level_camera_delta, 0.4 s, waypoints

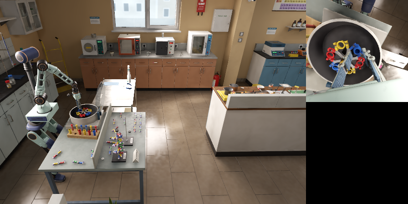R -837 1167 1860, 1 100 0, -59 0 81, 40. Base. Camera 1351, 1 51 86, 100 -1 0

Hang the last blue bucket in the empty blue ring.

R541469439500500500500
